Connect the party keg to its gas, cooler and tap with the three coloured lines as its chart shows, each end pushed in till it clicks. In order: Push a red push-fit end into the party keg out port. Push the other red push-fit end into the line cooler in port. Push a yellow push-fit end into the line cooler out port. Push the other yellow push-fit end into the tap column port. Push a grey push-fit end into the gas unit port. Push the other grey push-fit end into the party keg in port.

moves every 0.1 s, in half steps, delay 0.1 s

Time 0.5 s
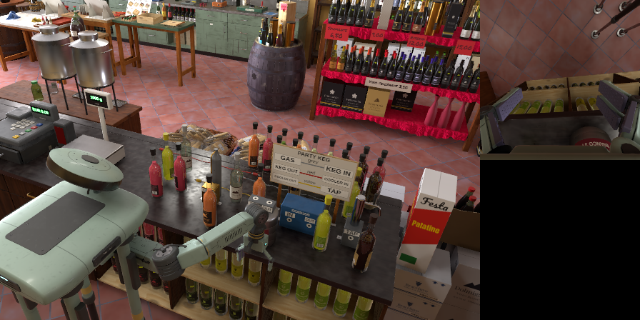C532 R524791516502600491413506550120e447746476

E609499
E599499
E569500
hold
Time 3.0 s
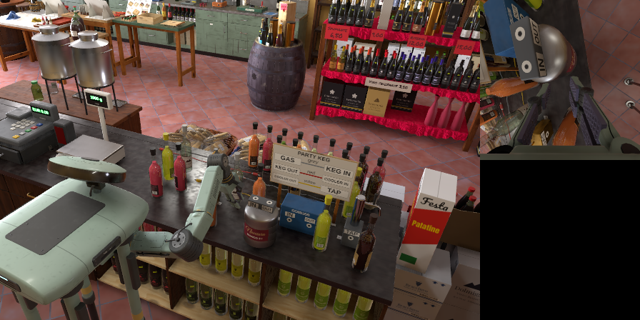C532 R505760584536592516451534419035e460744494

R471458604485438482500e531492582
R473458603483438483500e528494590
R471456608482436485500
R470458606482436485500
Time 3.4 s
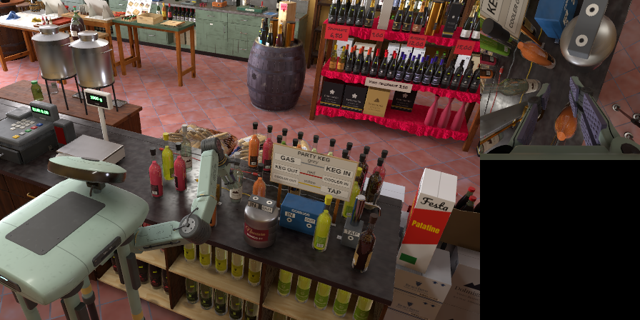C532 R500751606539590522496526403035e466741511

R470460606483436487500
R470460606483436489500
R470462606482438492500
R469462604483438495500
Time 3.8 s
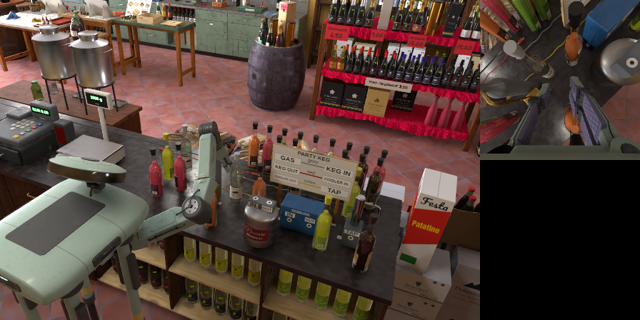C532 R493742628534590527543511410035e466736532

R471466597487440498500
R473470590488444502500
R481480566492460501500
R486486543496474501500
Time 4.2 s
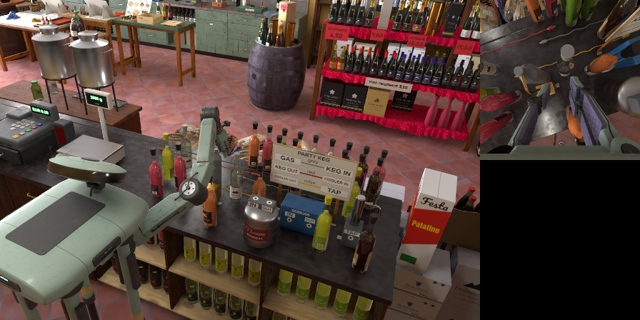C532 R487735648522593529575503434035e461731556

R496494518
R499498504500496500500
hold
R500500500
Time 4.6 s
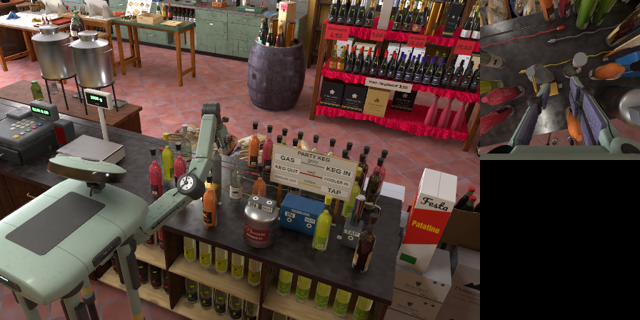C532 R486734652519594529581502441035e458730563

hold
B501502500
B502505500
B502510500
B503514500
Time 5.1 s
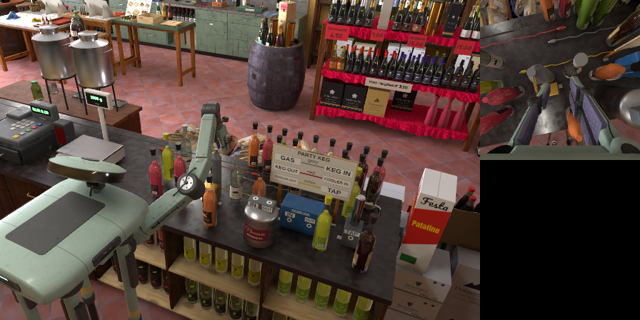C532 R485734652519594529580502441035e457730564

B505518500
B506521500
B507525500
B508528500
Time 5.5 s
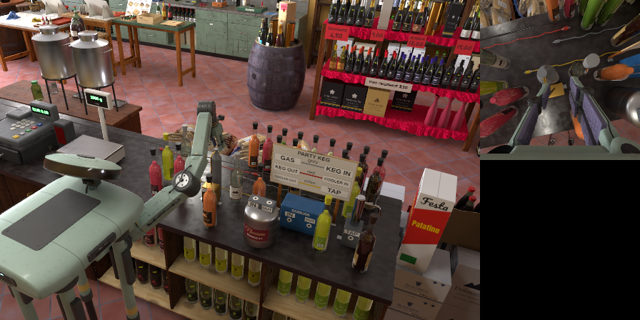C532 R480734657519594529580502441035e452730568

B509531500
B509534500
B510537499
B511539499
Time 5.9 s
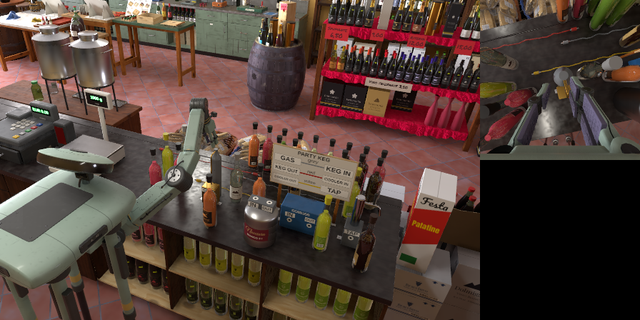C532 R470734666519594529580502441035e442730577

B511541500
B512543500
B512545500
B512545500
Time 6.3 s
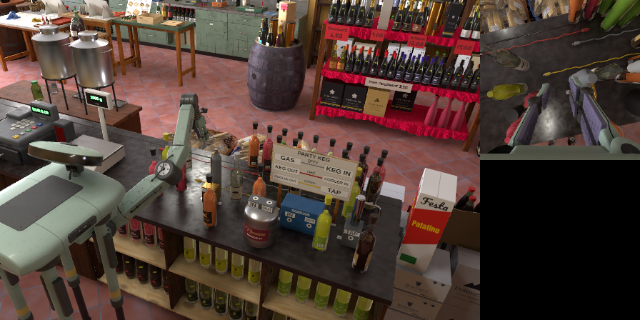C532 R457734678519594529580502440035e428730589

B512545500
B513546500
B513546500
B513545500
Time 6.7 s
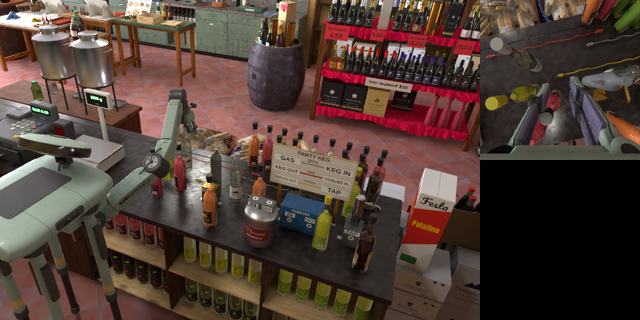C532 R442734691519594529580502440035e414730602

B512544499
B512542499
B511542500
B511540500
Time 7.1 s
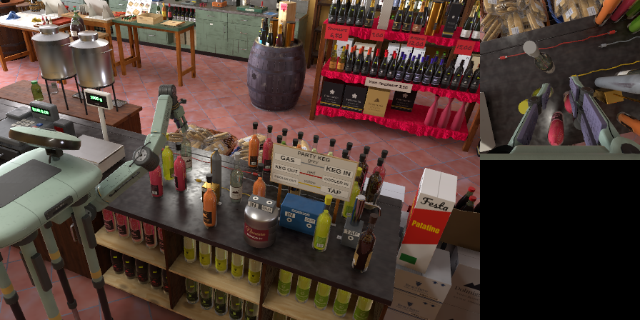C532 R428734704519594529580502440035e399730615

B510538500
B510535500
B509532500
B508529500
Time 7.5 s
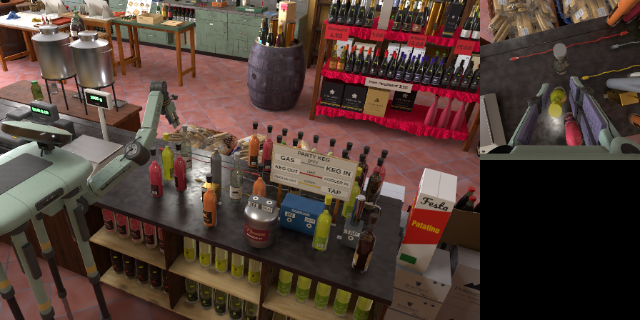C532 R415734715519594529580502440035e387730626

B507526500
B506522500
B505518500
B504515500
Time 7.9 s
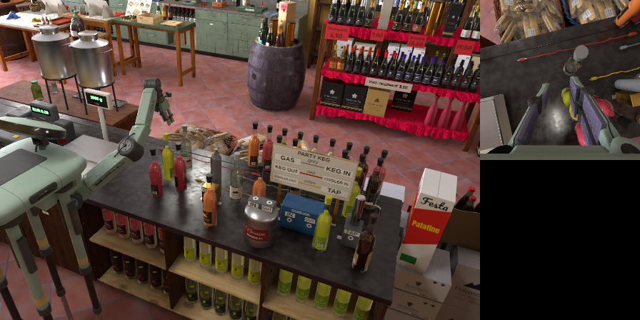C532 R407734723519594529580502440035e378730634

B503511500
B502507500
hold
hold
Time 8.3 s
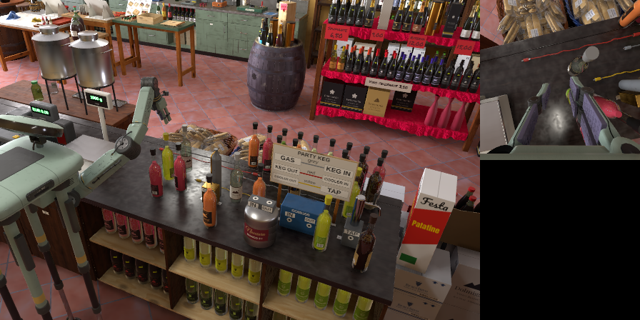C532 R403734727519594529580502440035e375730638

hold
hold
hold
B504500500
B515501500
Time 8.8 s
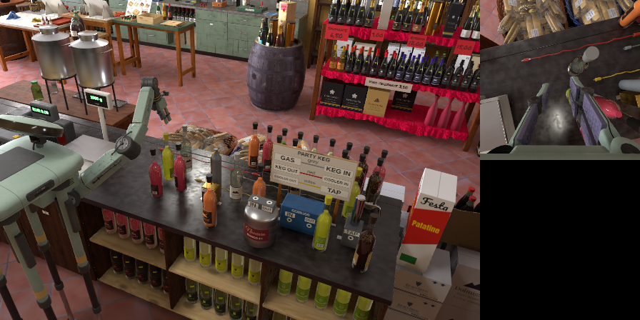C532 R403734726519594529580502440035e375730638

B528501500
B532502500
B522501500
hold
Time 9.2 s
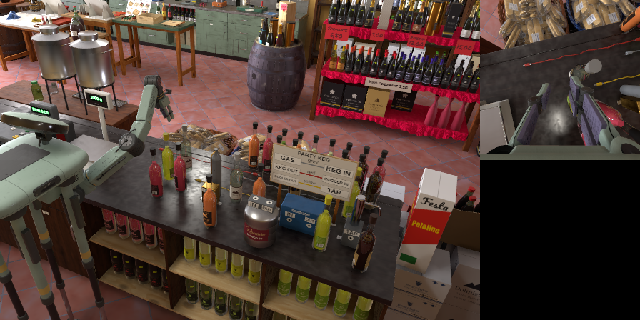C532 R407735735519594529580502440035e378730646

hold
hold
hold
hold
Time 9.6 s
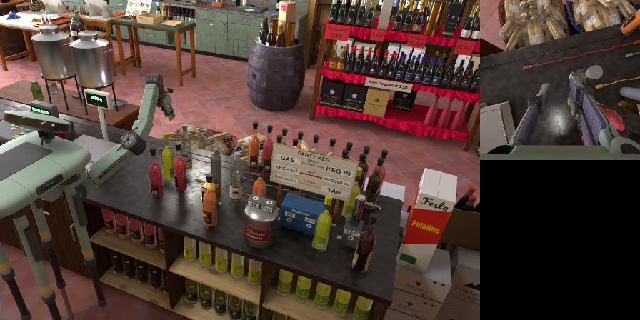C532 R407734736519594529580502440035e379730648

hold
hold
hold
R493502511497496499500
